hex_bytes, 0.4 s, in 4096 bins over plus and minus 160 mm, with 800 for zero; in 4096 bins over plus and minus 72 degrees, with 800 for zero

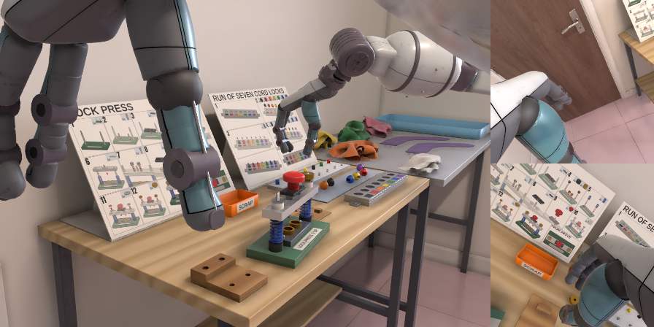R 129 222 1063, 1 100 0, -79 1 62, 37, tips 21 29 154, 33 86 155, 9 87 155. L -86 81 269, 0 100 0, 88 0 -47, 119, tips 22 14 152, 30 -130 154, 6 -130 154. Base. Camera 387, 0 24 97, 100 -2 0

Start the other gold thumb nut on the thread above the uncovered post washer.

538A4FAC27FC803652B15800800800800800800800800800800800800800800800000800800800800800800800800800800800800
